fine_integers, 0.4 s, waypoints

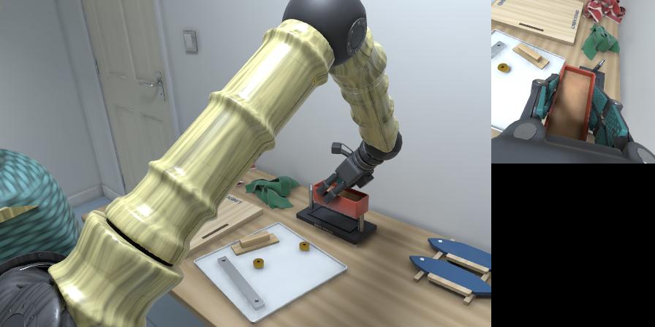R 867 -67 170, 6 63 -77, 100 -10 -1, 58. Base. Camera -14 -638 730, 64 66 -41, 69 -72 -9
86736,-6750,17041,-19177,-17391,-6843,5777,0,0,0

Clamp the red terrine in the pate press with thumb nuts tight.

93273,-1131,16765,-19201,-17419,-6852,4591,15,0,-2
